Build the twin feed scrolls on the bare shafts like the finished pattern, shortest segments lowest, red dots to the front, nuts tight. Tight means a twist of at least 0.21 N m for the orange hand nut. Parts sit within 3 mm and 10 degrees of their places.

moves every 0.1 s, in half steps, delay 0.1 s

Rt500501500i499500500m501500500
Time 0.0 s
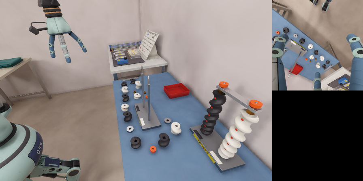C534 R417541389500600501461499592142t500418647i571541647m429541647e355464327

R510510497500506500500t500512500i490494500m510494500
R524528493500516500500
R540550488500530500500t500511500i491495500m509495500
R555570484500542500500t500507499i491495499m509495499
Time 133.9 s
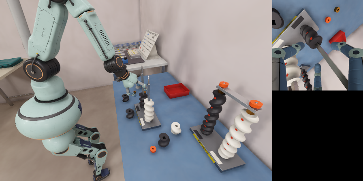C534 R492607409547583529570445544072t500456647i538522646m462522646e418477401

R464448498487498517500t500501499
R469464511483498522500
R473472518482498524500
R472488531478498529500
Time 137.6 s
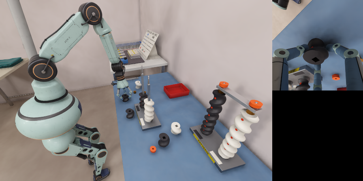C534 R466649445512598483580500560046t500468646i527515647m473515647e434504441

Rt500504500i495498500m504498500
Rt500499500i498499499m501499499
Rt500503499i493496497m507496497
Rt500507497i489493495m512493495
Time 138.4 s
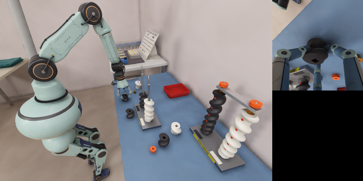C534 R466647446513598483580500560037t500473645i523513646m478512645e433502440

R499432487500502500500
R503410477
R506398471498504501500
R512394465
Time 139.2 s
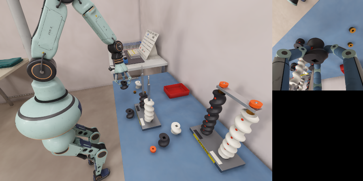C534 R470607434513598482582500557037t500473645i523513646m478512645e411476419

R536392458498506501500
R539394456498506501500
R542396457497504499500
R545400458497504499500
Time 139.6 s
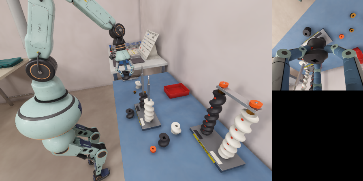C534 R478583424512598482584500554037t500473645i523513646m478512645e402471412

R551400456497506499500
R557406455i488493495m512496496
R561416457497504499500
R566442466497504499500
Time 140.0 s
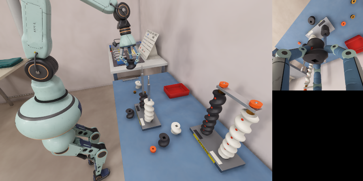C534 R489562414512597481586500551037t500473645i523513646m478512645e402470409

R566470475497504499500
R554502489
R537518497499502498500
R519514501
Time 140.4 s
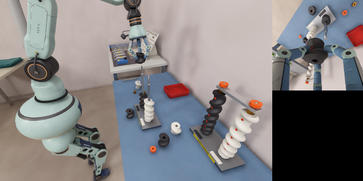C534 R502558410511597480587501549037t500473645i523513646m478512646e411474410

hold
R500500500499500498500
hold
R499500503499500498500
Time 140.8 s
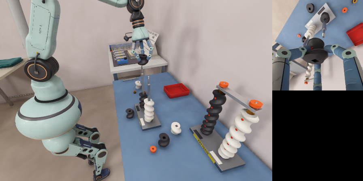C534 R503559410512597479587500549037t500473645i523513646m478512646e412475410

R494504510496498493500
R490508518493496488500
R486510524491496484500
R486514527490496483500
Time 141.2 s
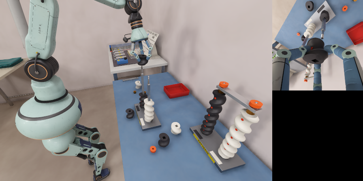C534 R502560412518595476586496550037t500473645i523513646m478512646e408473411

R491518519492496486500
R494520510498498492500
R498526504
R500532500
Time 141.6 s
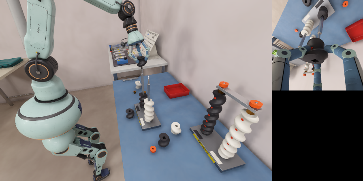C534 R500564416527592472585491552037t500473645i523513646m478512646e406472412

R500540500
R500544500
R500544500
R500540500
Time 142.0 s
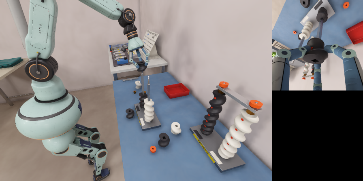C534 R500573416526592472585492552037t500473645i523513646m478512646e410474413

R500536500
R500530500
R504524502
R504520502t500506499i491495497m509497497
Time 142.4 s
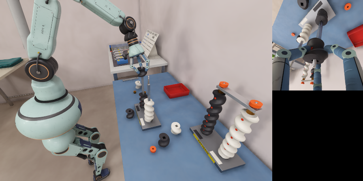C534 R501581416526592472585492552037t500473645i523513646m478512646e413476414

R506518503t500502499i497499499m503499499
R506518503t500499500i500501500m499501500
R509516504t500498499i502503500m497502500
R509516504t500497499i504504500m495504500
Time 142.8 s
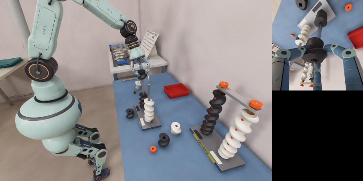C534 R501585416526592472585492552040t500470646i525512646m478512646e415477415

R506514503507498496500t500492500i509507500m490506501
R503508501515496494500t500492501i508505501
R501502497523494491500t500494501m493504501
R497498495529492490500t500496500
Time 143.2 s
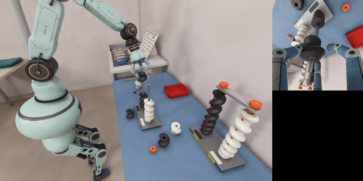C534 R503587417530593479584485553059t500460646i532518646m469518646e414476413

R494496494531492489500t500498500
R494496494533492490500
R497498495533492490500t500501500
R496498493531492489500t500502500
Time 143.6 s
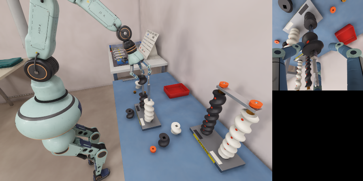C534 R502586416538592503579466552064t500456647i533519647m467519647e409473408

R496500493530494487500t500503500
R496504493530494487500t500504500
R499522494524494490500
R501542497518494494500t500503500
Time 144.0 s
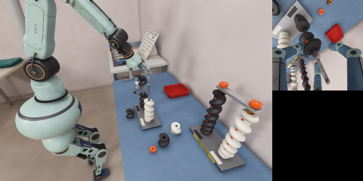C534 R501587415546586524573449546063t500458647i533519647m467519647e410473404

R502564499510496497500t500503500
R500576500
R500572500
R500556500t500503499
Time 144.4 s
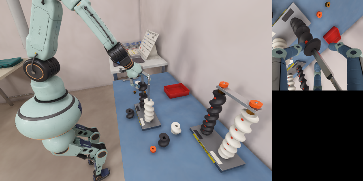C534 R501601414547583529571445544062t500460647i533519647m467519647e421479403

R500536500
R501520502
R501510502
hold
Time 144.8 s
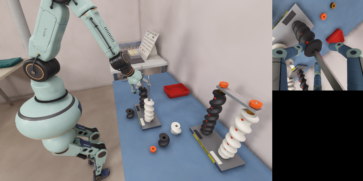C534 R501609414547583529570445544060t500462646i533519647m467519647e426482403

Rt500499500
Rt500498501
Rt500495501i503502500m497502500
R497500499t500494500i505503500m495503500
R494498497t500496500
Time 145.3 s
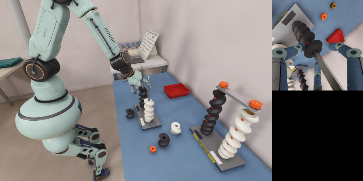C534 R501609414547583529570445544066t500458647i535520647m465520647e425482403

R493496495
R493496495
R493496495
R493496495
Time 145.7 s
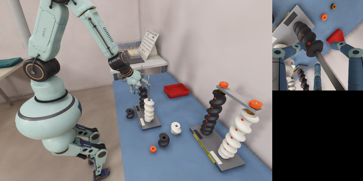C534 R500608413547583529570444544072t500456647i538521647m462522647e424481403

hold
hold
hold
R493486495
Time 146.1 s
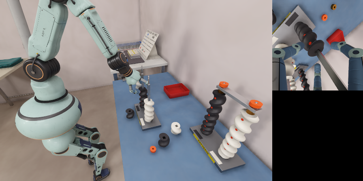C534 R499608413547583529570444544072t500456647i538521647m462522647e424481402

R481468488
R470448480
R464436477
R458430469500504504500
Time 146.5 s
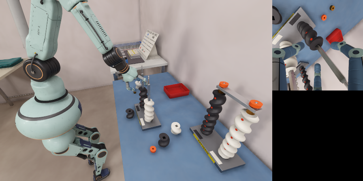C534 R493597409547583529570444544072t500456647i538522647m462522647e413474402

R456430461499506510500t500501500i498499500m501499500
R455436447498512520500i499500500m501500500
R458446432495520531500
R467460413492528537500
